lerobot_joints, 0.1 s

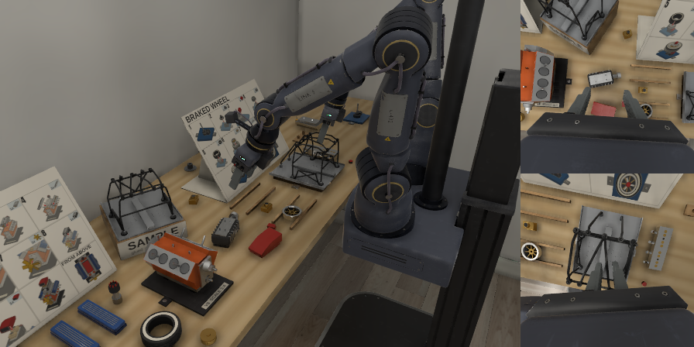R joints -20 12 2 132 -37 34 34, 354 -121 147, 25 8 -96, 28 -96 -1, 18. L joints 30 -6 18 127 -20 30 -3, 389 299 200, 44 -2 -90, -2 -100 1, 60. Torso joints 503. Base. Camera -149 1066 751, 46 -73 -50, -85 -52 -3
{"right_j1.pos": -20.0, "right_j2.pos": 11.7, "right_j3.pos": 2.3, "right_j4.pos": 131.6, "right_j5.pos": -37.4, "right_j6.pos": 34.1, "right_j7.pos": 34.5, "right_grip.pos": 16, "left_j1.pos": 29.9, "left_j2.pos": -5.7, "left_j3.pos": 17.7, "left_j4.pos": 127.1, "left_j5.pos": -19.6, "left_j6.pos": 29.7, "left_j7.pos": -2.7, "left_grip.pos": 54, "t1.pos": 502.8, "forward.pos": 0.0, "left.pos": 0.0, "turn_left.pos": 0.0}

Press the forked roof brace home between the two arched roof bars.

{"right_j1.pos": -20.0, "right_j2.pos": 11.0, "right_j3.pos": 2.7, "right_j4.pos": 131.5, "right_j5.pos": -36.6, "right_j6.pos": 35.0, "right_j7.pos": 33.9, "right_grip.pos": 16, "left_j1.pos": 29.9, "left_j2.pos": -5.7, "left_j3.pos": 17.7, "left_j4.pos": 127.1, "left_j5.pos": -19.6, "left_j6.pos": 29.6, "left_j7.pos": -2.7, "left_grip.pos": 54, "t1.pos": 502.8, "forward.pos": 0.0, "left.pos": 0.2, "turn_left.pos": 0.0}
